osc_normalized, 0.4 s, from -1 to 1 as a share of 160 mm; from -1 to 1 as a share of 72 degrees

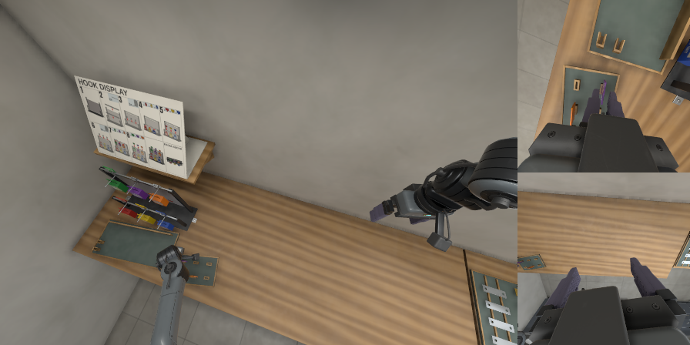R 391 -348 546, 0 0 -100, 0 -100 0, 94. L 267 377 75, 0 19 -98, 100 -3 0, 17. Head 4 62. Camera 224 4 1066, 47 3 -88, 7 -100 0

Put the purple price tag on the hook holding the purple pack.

[0.000, 0.000, 0.000, 0.000, 0.000, 0.000, -1.00, -0.005, -0.008, -0.011, -0.003, -0.003, 0.002, 0.63, 0.000, 0.000]
